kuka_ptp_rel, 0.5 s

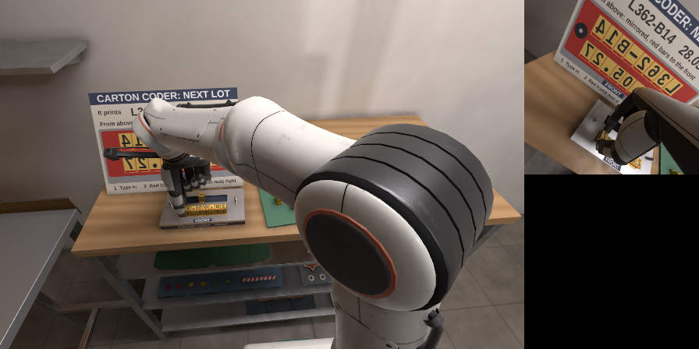R joints -39 9 103 -32 59 29, 502 333 52, -25 -1 -97, 97 5 -25, 10, tips 30 36 178, 29 72 175, 9 62 105, -14 57 94, -31 56 87. Torso joints 381. Base. Camera 24 152 593, 73 -5 -68, -7 -100 0

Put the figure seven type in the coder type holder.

PTP_REL {A1 -0.15, A2 0.10, A3 0.44, A4 -0.80, A5 -1.16, A6 1.26}
GRIP(0.0)
